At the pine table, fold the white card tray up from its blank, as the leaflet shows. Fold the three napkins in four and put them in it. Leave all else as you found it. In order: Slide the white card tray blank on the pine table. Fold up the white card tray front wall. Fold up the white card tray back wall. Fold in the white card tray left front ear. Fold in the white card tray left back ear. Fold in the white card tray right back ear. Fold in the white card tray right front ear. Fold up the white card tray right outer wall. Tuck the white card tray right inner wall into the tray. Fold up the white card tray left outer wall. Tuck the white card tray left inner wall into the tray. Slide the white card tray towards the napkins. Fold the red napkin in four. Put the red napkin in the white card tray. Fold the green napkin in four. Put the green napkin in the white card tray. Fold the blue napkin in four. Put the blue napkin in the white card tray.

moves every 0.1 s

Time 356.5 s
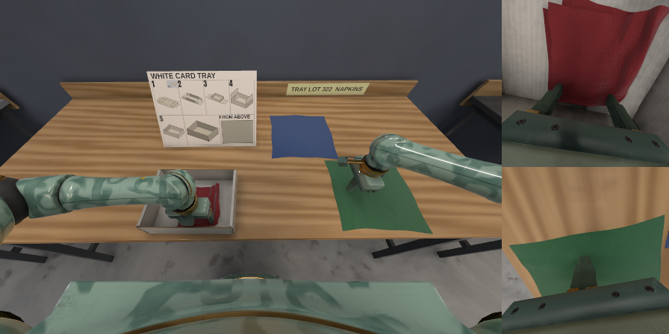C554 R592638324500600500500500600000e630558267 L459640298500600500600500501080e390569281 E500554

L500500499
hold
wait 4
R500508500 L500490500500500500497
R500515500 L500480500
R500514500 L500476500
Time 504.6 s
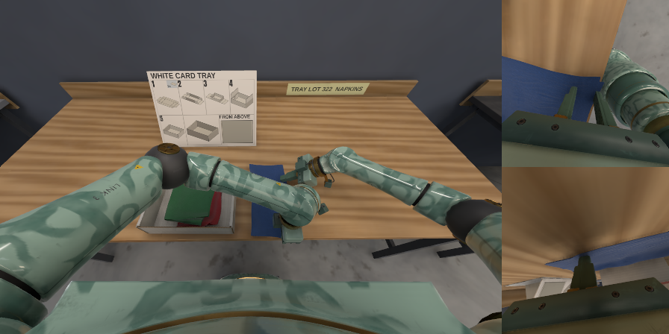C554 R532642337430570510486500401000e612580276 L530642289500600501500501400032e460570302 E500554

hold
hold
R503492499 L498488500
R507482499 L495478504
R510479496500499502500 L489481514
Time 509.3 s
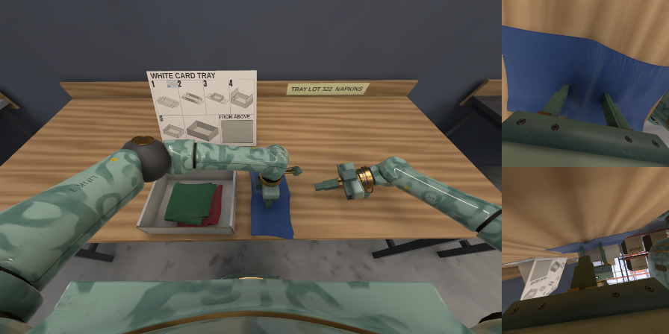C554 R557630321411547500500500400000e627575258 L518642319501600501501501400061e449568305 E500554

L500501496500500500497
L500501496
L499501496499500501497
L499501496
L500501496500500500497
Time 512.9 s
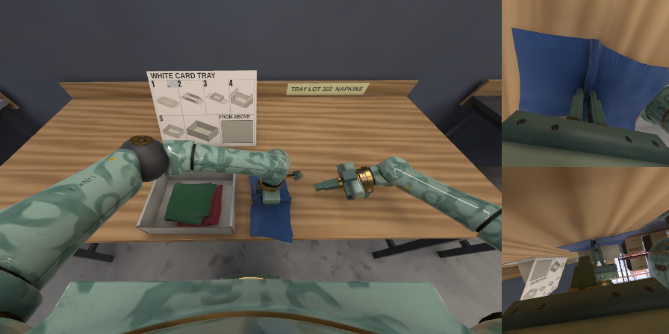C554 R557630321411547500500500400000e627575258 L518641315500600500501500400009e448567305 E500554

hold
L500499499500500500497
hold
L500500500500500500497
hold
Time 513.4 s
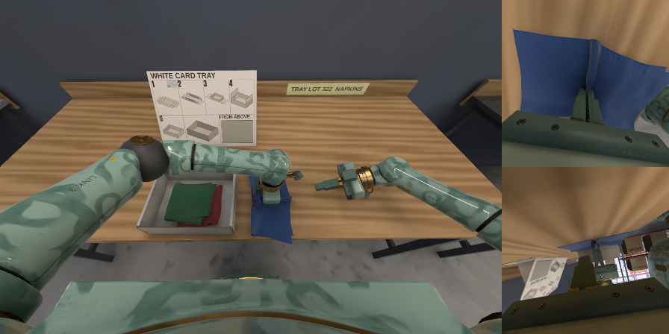C554 R557630321411547500500500400000e627575258 L518641315500600500501500400002e448567305 E500554

hold
L500499499500500500505
hold
hold
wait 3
R500497499 L500493500
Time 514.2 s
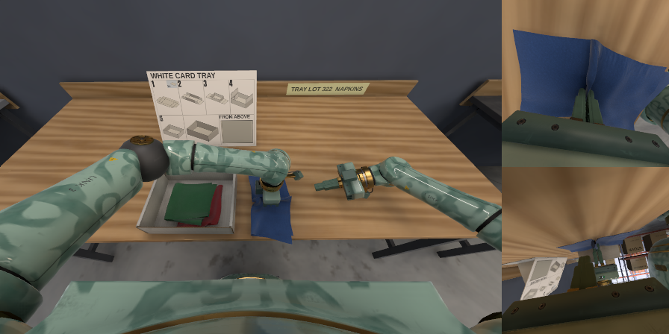C554 R557630321411547500500500400000e627575258 L518641315500600500501500400003e448567305 E500554

R500495498500500501500 L500486501
R500494498500500502500 L499483501
R500494498500500502500 L499483501
R501494498500500502500 L500482501
R501494498500500502500 L500482500
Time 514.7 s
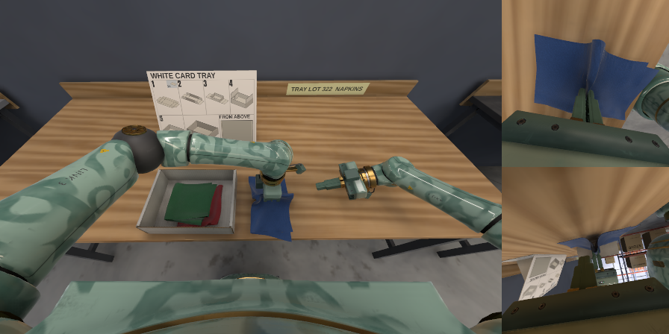C554 R557628320410544500500500400000e628574257 L518633315500600500501500400003e447562307 E500554

R500493498500500503500 L500481500
R500493498500500503500 L500481501
R500493498500500502500 L500480501
R501493498500499502500 L500480501
R501493498500500503500 L500480501
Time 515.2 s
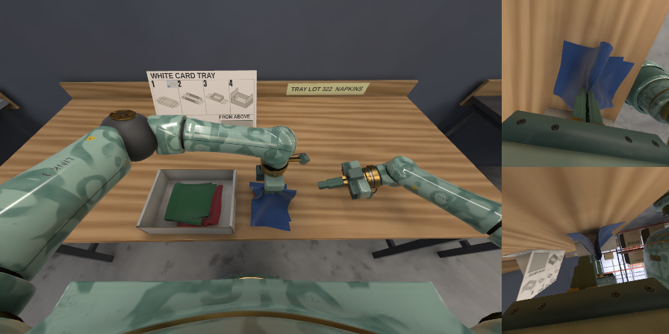C554 R558624319408540500500500400000e629573256 L518622316500600500501500400003e446555309 E500554

R500492498500500503500e500502496 L500480500
R500493497500500502500e500503495 L500480500
R500493498500500502500e500503496 L500480501
R501493498500500503500e500502496 L500481501
R501493498e500502496 L500482501
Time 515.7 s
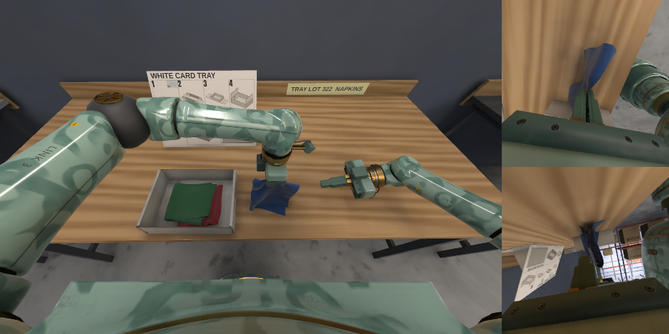C554 R558620319407536500500500400000e629574253 L518612316500600500501500400003e446547310 E500554

R500494498500500502500e499503497 L500483500
R499494498500500502500e499503497 L500483500
R500494498500500502500e499503497 L499483501
R501494498500500502500e499503497 L499485501
Re500502499 L500491500
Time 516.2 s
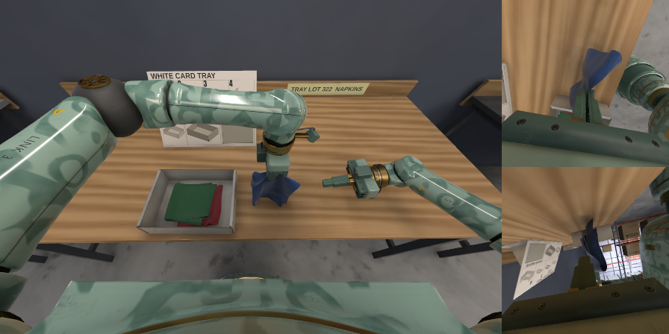C554 R559617318405531500500500400000e629575251 L518602317500600500501500400003e445541311 E500554

hold
L500499500
hold
hold
hold
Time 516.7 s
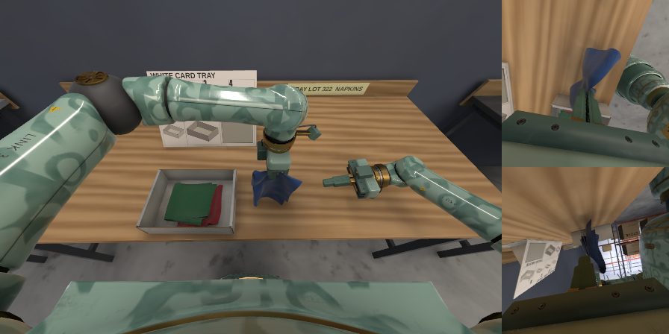C554 R559616318405531500500500400000e629575251 L518601317500600500501500400003e445541311 E500554

hold
hold
hold
hold
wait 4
R502497499502498497507 L498485500500504500500
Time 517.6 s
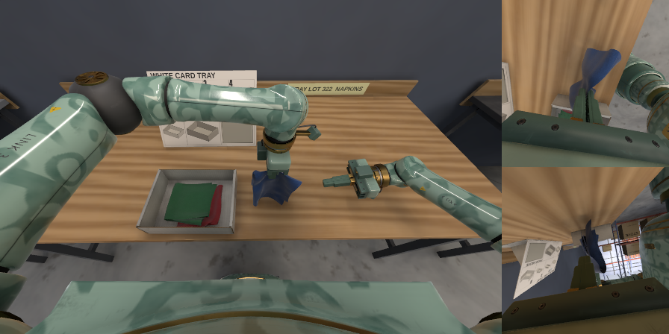C554 R559616318405531500500500400000e629575251 L518601317500600500501500400003e445541311 E500554

R506495498504497494508 L496471500500509500500
R507494497505497493500 L495467499500510500500
R507495497505498493504 L494470498500510500500e494486500
R507495498504497493500 L491475499500511500500
R507495498504497493504 L487482500500513500500
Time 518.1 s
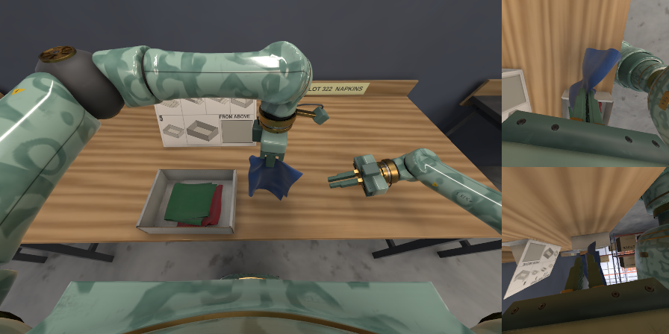C554 R562614317410543498506508400010e632570251 L514585317500600500483500402003e442532311 E500554

R507494498505497493500 L483489499500514500500
R508494498505497493504 L480494498500514500500
R508494498505497492500 L479497499500515501500
R508494498505497492504 L478498499500516501500
R509493497505497492500 L477498499499516500500
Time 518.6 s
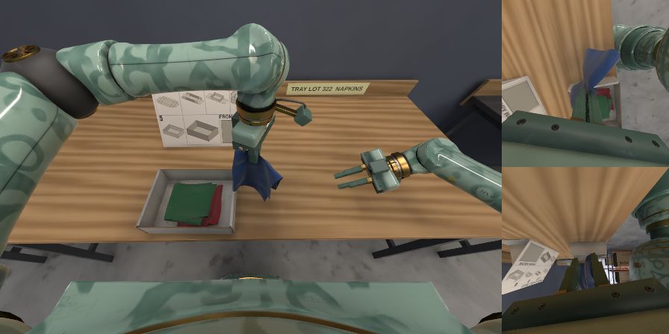C554 R567611316417556498513516402022e635563249 L504582316500600501455501411003e431533310 E500554

R508493497505497492505 L477498499499516500500
R508493498505497491500 L477498498500516500500
R509494498505496491504 L476498498500517500500
R508494497505496492500 L476498499500517500500
R507494498505496492504 L475499499500517501500e479509493
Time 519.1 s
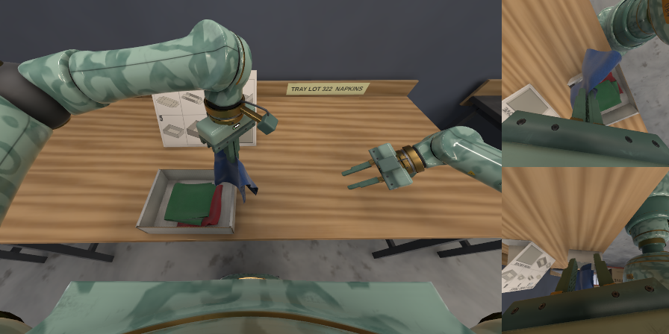C554 R572607315427568499522523405031e637557248 L491581316501600500429501429003e419536307 E500554

R506494497505495492500 L474499499500517501500e478510492
R505495496505494492504 L472501498500517500500
R504496496504494492500 L470503498500517500500
R503495496504493493504 L468504499500517500500
R502496496504493493500 L467505499500516501500
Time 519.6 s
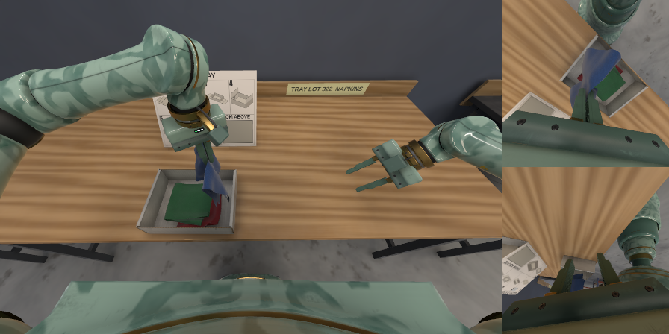C554 R575605313437578498535526410043e638553248 L476582316501600500412501453003e404542301 E500554

R502495497504494493504 L467504499500516501500
R503496497503494493500 L468505498500516500500
R503496496503494493503 L469505498500516500500
R503496497504494493500 L469505499500515501500e479513481
R502496497504494493503 L470505499499514500500
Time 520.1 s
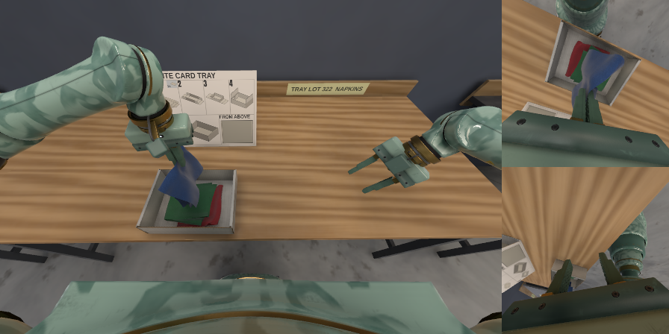C554 R576603312450586498550527418050e638552249 L457585315500600501401500485003e391548291 E500554

R503496497503495493500 L470507499499512500500
R503496497503495494504 L470508499500510501500
R503496497504495494500 L470510499
R502496497504495494503 L470512499500501500500
R502496497503495494500 L470514499
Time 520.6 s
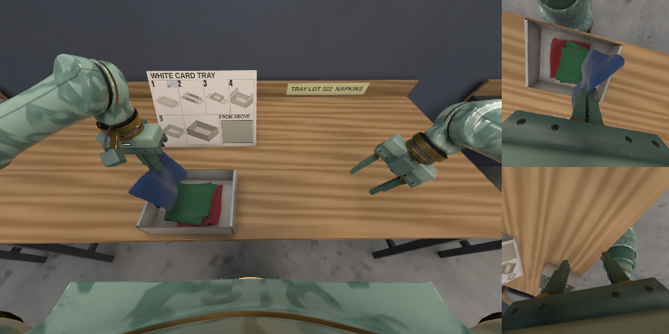C554 R578601310461592500562526426060e639550249 L440590315500600500400500500003e380553278 E500554

R502496497502495494500 L471513500
R502498499502497496500 L482507500
hold
hold
hold
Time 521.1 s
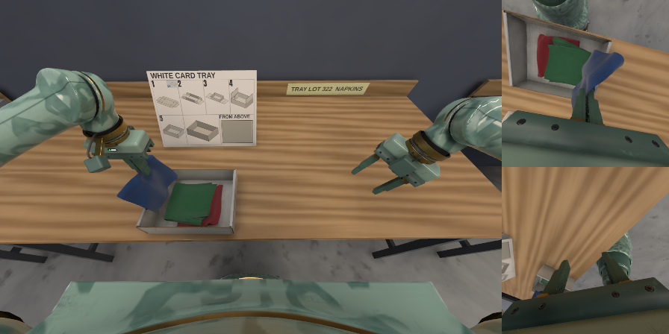C554 R579600310466594501567524429060e638550249 L432594315500600500400500499003e376554271 E500554

L500500499
hold
hold
hold
hold
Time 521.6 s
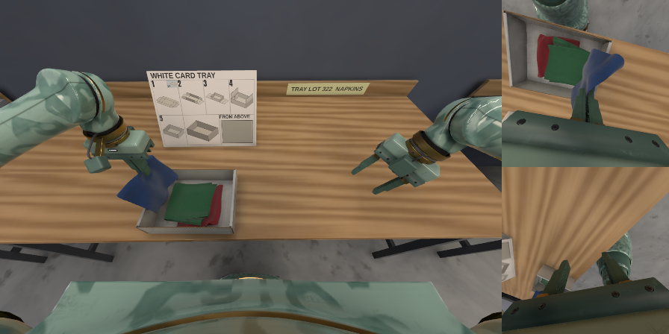C554 R579600310466594500566524429060e638550249 L432594315500600500400500499003e376554271 E500554

hold
hold
hold
hold
hold
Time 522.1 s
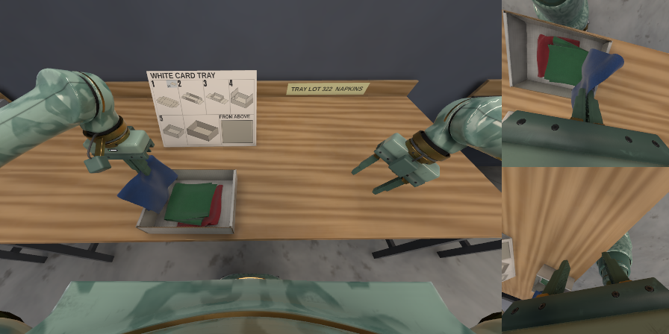C554 R579600310466594500566524429060e638550249 L432594315500600500400500499003e376554271 E500554

hold
hold
hold
hold
hold
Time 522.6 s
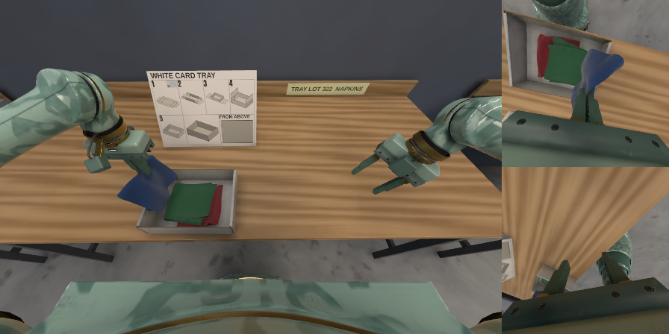C554 R579600310466594500566524429060e639550249 L432594315500600500400500499003e376554271 E500554

hold
hold
hold
hold
hold
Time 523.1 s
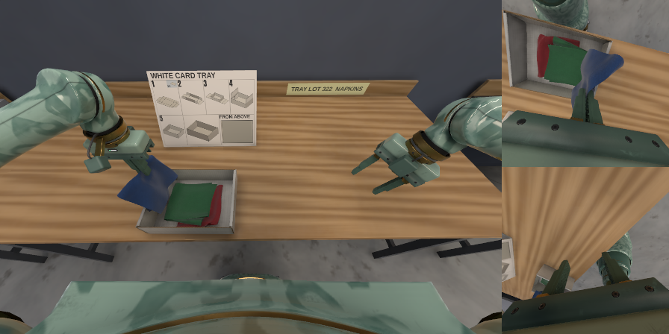C554 R579600310466594500566524429060e639550249 L432594315500600500400500499003e376554271 E500554

L503506500
L506513500
L505516500
L503517499
L502519499
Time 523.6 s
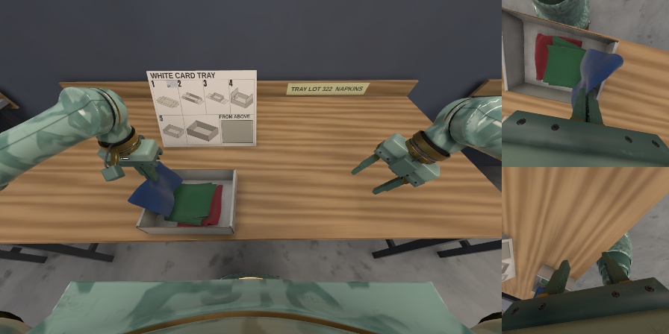C554 R579600310466594500566524429060e638550249 L434602315500600500400500499003e377559271 E500554

L501520500
L503520500e504515496
L506519499e506516498
L510515499
L514511500
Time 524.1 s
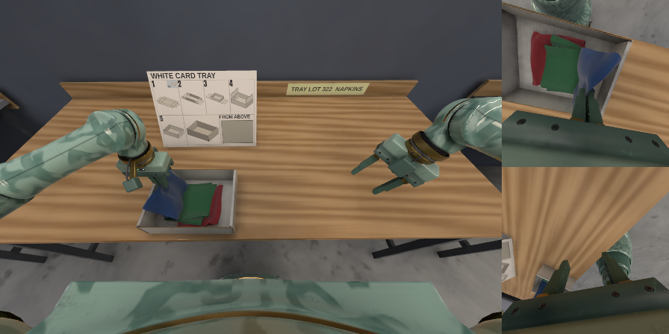C554 R579600310466594500566524429060e639550250 L438612315500600500400500499003e380566271 E500554

L517506500
L519503500
L519502500
L519502499
L518502500
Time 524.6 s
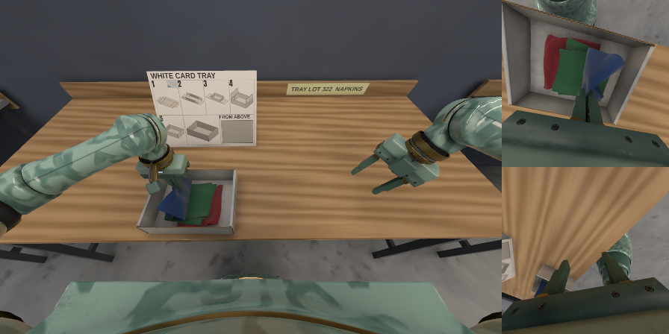C554 R579600310466594500566524429060e638550249 L448614315500600500400500499003e386570277 E500554

L516502500
L510501499
hold
hold
hold
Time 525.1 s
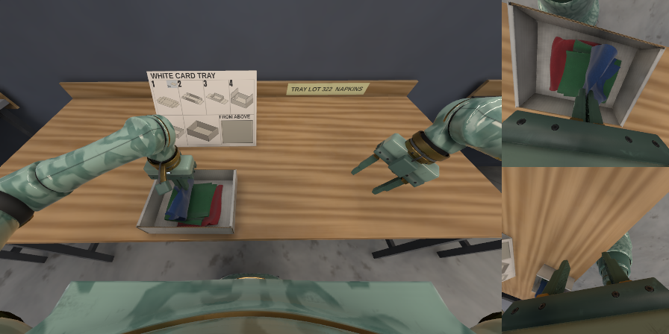C554 R579600310466594501566524429060e639550250 L452615315500600500400500499003e389571279 E500554

L500499500
hold
hold
hold
hold
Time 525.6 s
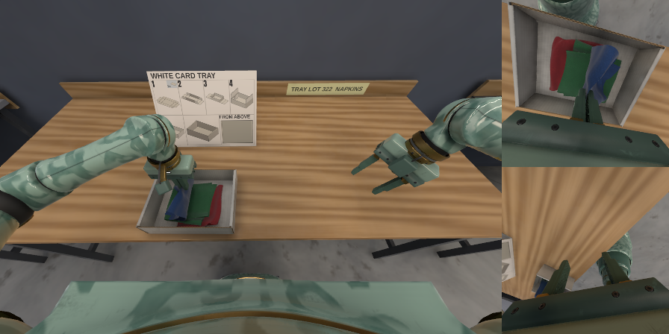C554 R579600310466594500566524429060e638550250 L452615315500600500400500499003e389571279 E500554

hold
hold
hold
hold
hold
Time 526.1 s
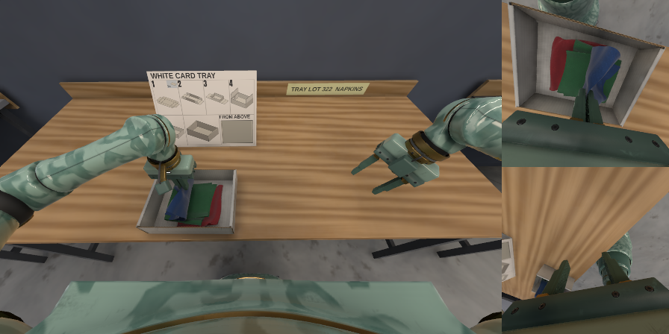C554 R579600310466594500566524429060e638550249 L452615315500600500400500499003e389571279 E500554

hold
hold
L506504500
L512508500
L515509499
L515510499
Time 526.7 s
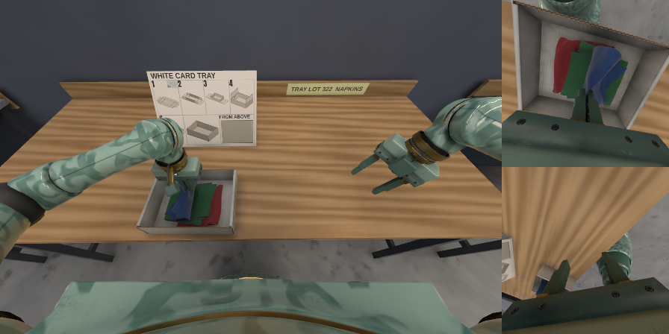C554 R579600310466594500566524429060e638550249 L456617315500600500400500499003e392573281 E500554

L515512499
L515513500
L514514500501501500500
L514515500
L514515499e514515499
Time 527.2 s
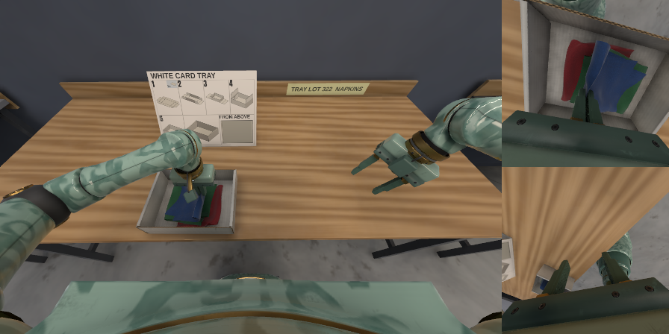C554 R579600310466594500566524429060e638550250 L464625315500600500400500500003e399579283 E500554

L514515499
L513514499
L511514500
L510514500
L509513500
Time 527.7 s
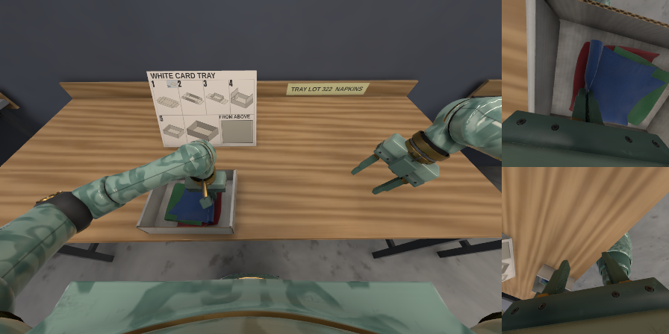C554 R579600310466594500566524429060e638550249 L470633315500600500400500500003e406586282 E500554

L506507499500500500500
L501502499
hold
hold
L501502500
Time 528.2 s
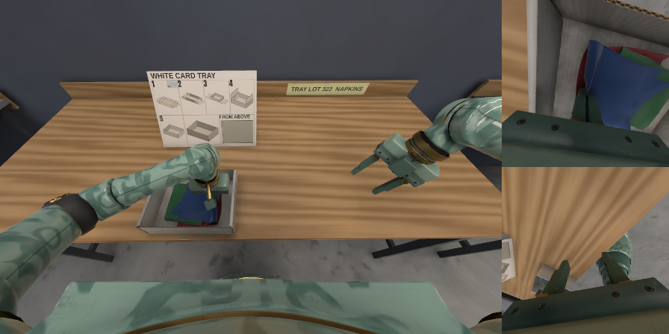C554 R579600310466594501566524429060e638550249 L472636315500600500400500500003e408587282 E500554

L502504500500500500511
L503502499
L504499499
L507496500
L508495500
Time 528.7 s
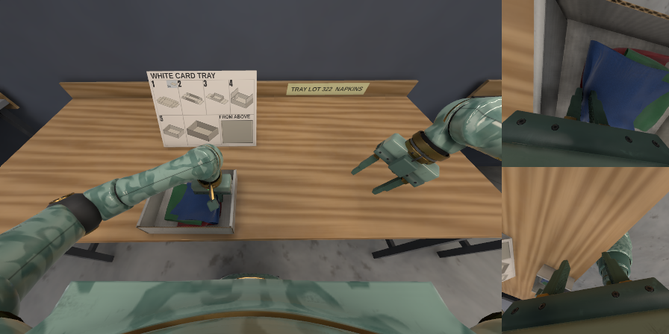C554 R579600310466594500566524429060e638550250 L475636315500600500400500500014e410588283 E500554

L509498500
L510503500
L509506500
L508507500
L506506499
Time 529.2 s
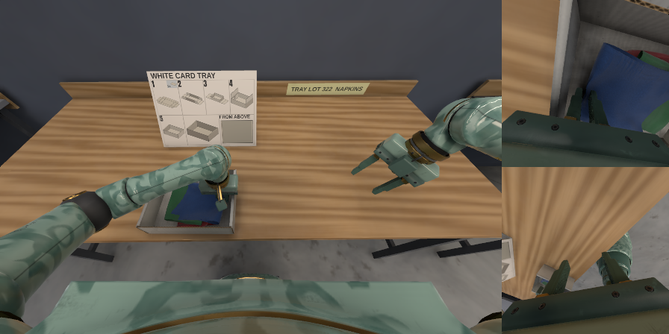C554 R579600310466594500566524429060e638550249 L480638315500600500400500500014e414589284 E500554

L504505499
hold
L500501500
hold
hold
hold
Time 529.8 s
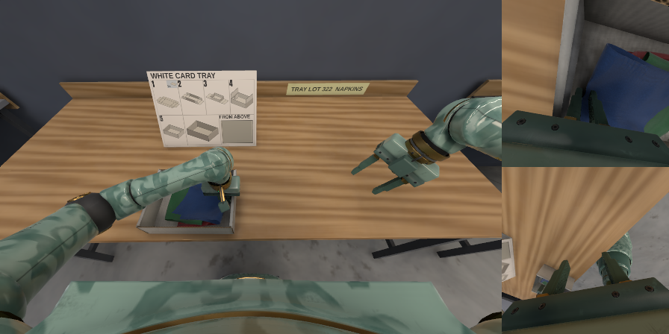C554 R579600310466594500566524429060e638550249 L481639315500600500400500500014e415590284 E500554

L498486499
L494472498
L488469497e486484507
L482470497e482484504
L478470496
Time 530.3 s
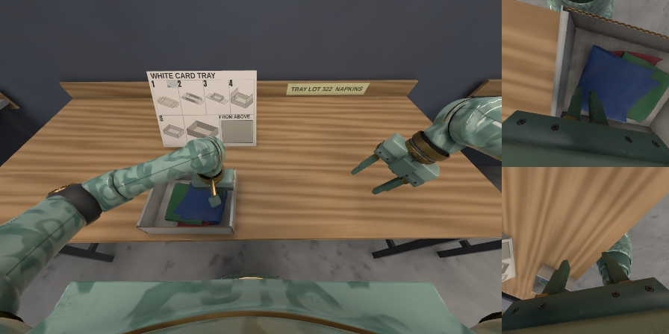C554 R579600310466594500566524429060e638550249 L476627314500600500400500500014e409583287 E500554

L475469495
L472472494
L468477493
L464483493
L463488493
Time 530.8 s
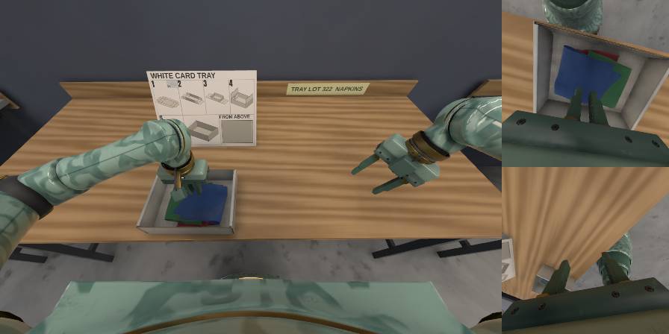C554 R579600310466594500566524429060e638550249 L459613311500600500400500500014e393571283 E500554

L463491493
L464492493e474490474
L466493494
L470493494
L482495496
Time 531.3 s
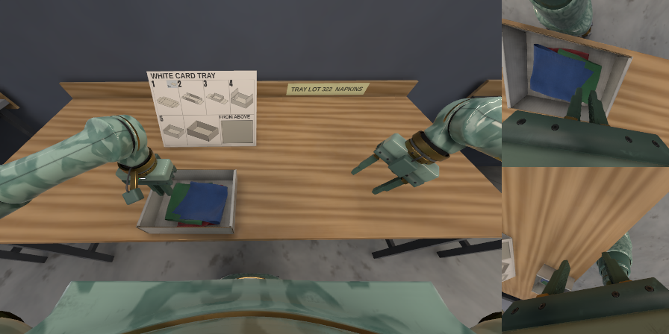C554 R579600310466594501566524429060e639550250 L440609307500600500400500500014e379565269 E500554

L494498499
hold
L500500500
L500501499500501500500
L499507499500506500500
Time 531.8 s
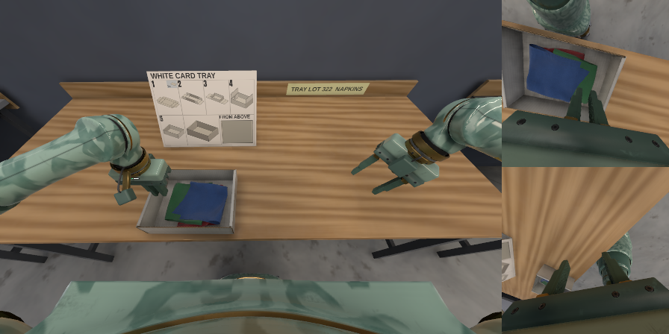C554 R579600310466594500566524429060e638550250 L439609307500600500400500501014e378564268 E500554

L498513500500511499500
L498517500500514499500
L497518500500516500500
L497518500500517499500
L497518500500517499503
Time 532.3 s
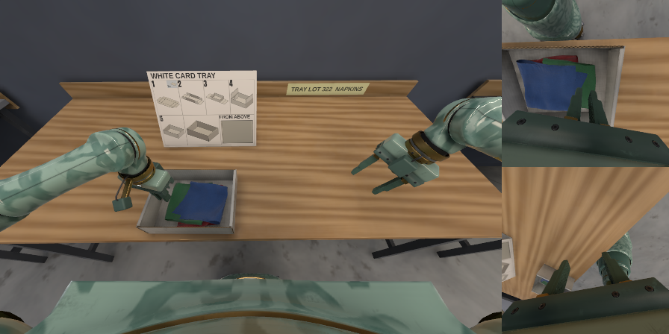C554 R579600310466594500566524429060e638550250 L437618307501600499404501528014e378570264 E500554

L497519499500517499500
L497520500500517499500
L498522500500514500500
L499526499500510500500e506516491
L499530499e507518490
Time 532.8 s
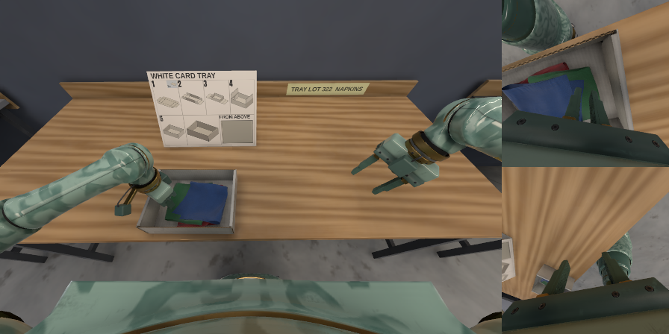C554 R579600310466594501566524429060e638550250 L436629307502600499414502552017e380577260 E500554

L500530499501502500500
L500521500
L500510500
L500504500
L500502500
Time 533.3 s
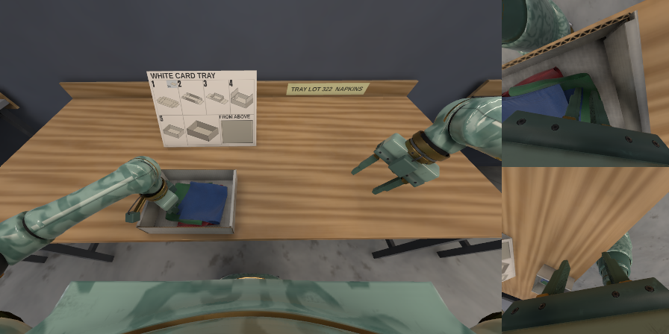C554 R579600310466594501566524429060e638550250 L436640307502600499416502555017e383581257 E500554

hold
L500501499
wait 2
L501501499499500499504
L502501499499500499508
L502501498
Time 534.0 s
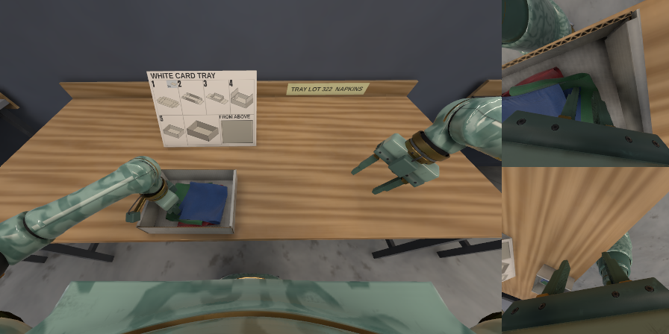C554 R579600310466594500566524429060e639550250 L437640307503600499416503555024e383581257 E500554

L502501498500499499504
L502501498
L502500498499500500500
hold
L501501499
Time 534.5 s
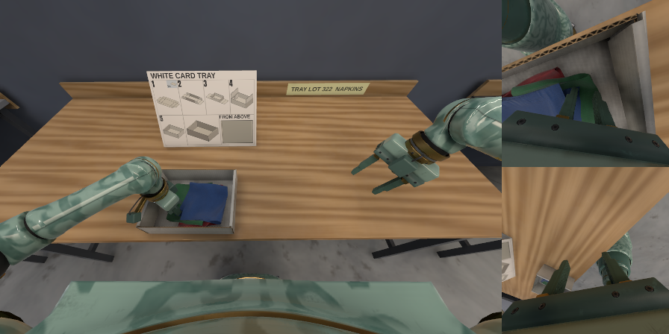C554 R579600310466594500566524429060e638550249 L437640306503600498416504554028e383582258 E500554

hold
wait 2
L500501499500500500504
L501501499
L502501499500500500504
L502501498
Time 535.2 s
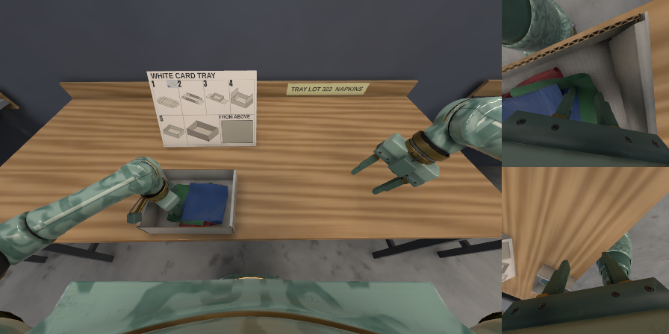C554 R579600310466594501566524429060e638550250 L438640306503600498416504554036e383582258 E500554

L502501498500500500505
L502501498
L502501498
hold
L501501499
hold
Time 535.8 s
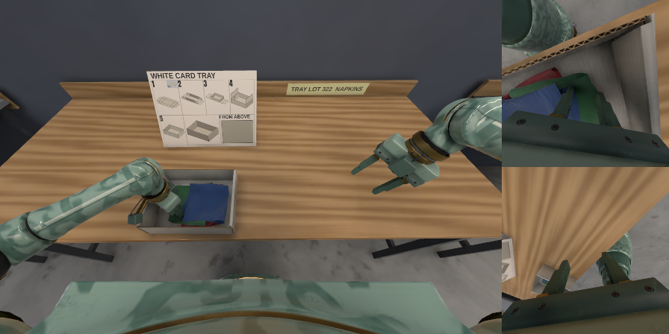C554 R579600310466594501566524429060e638550250 L439641306503600498416504554040e383582258 E500554

hold
L500486499
L499472499500499500500
L495466500500496500500
L490465501500492501504
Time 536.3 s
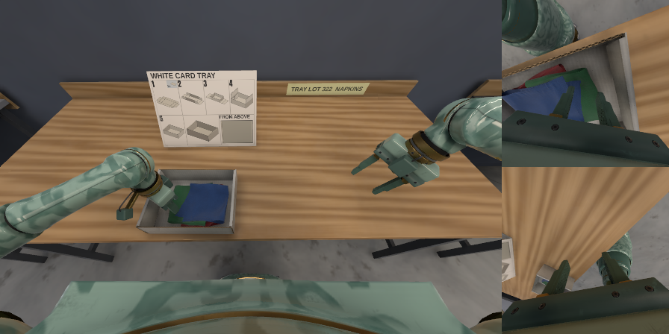C554 R579600310466594500566524429060e638550250 L437629305503600498414504550041e380577259 E500554

L486465501500488501500
L484465500500486501503
L483466499500485502500
L483467500500485502500
L484469500500487501500
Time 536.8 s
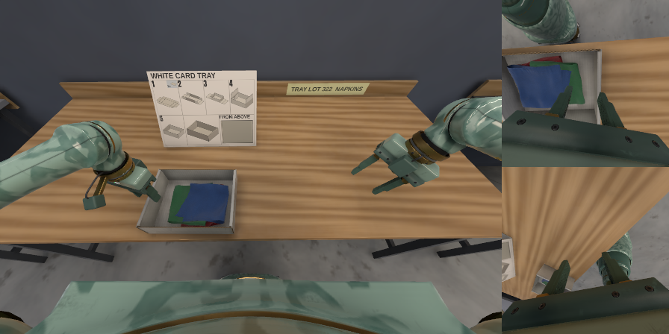C554 R579600310466594500566524429060e638550250 L428610306501600500403501525048e373562259 E500554

L486472500500489501500
L491483500500493501500
L497495500500497501503
hold
hold
